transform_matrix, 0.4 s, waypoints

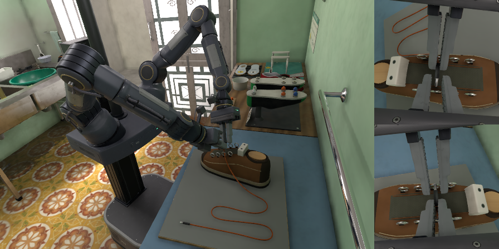R 536 29 136, 32 65 -69, 90 2 43, 5. L 535 66 137, 37 -57 -73, -90 -3 -43, 15. Base. Camera 877 -568 672, -54 65 -53, 80 58 -11
right matrix: -0.291 0.901 0.321 0.536 0.763 0.016 0.646 0.029 0.578 0.433 -0.692 0.136; gripper: 0.005
left matrix: -0.226 -0.902 0.369 0.535 -0.822 -0.027 -0.569 0.066 0.523 -0.432 -0.735 0.137; gripper: 0.015
base: 0.000 0.000 0.000

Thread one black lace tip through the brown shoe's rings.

right matrix: -0.234 0.902 0.362 0.538 0.863 0.022 0.504 0.030 0.447 0.431 -0.784 0.131; gripper: 0.000
left matrix: -0.297 -0.904 0.309 0.536 -0.685 -0.024 -0.729 0.089 0.666 -0.428 -0.612 0.132
